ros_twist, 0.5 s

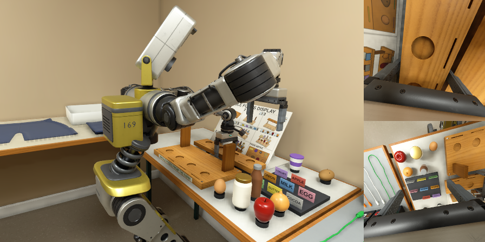R 303 -354 284, 0 0 -100, 0 100 0, 110. L 459 -30 27, -1 0 -100, -100 -1 1, 110. Base. Camera -331 -823 462, 53 81 -24, 84 -54 3

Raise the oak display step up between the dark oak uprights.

right_twist: {linear: {x: 0.000, y: 0.000, z: 0.000}, angular: {x: 0.00, y: 0.00, z: 0.00}}
right_gripper: {position: 0.110}
left_twist: {linear: {x: -0.001, y: -0.001, z: -0.002}, angular: {x: 0.00, y: 0.00, z: 0.00}}
left_gripper: {position: 0.089}
cmd_vel: {linear: {x: 0.000, y: 0.000}, angular: {z: 0.000}}
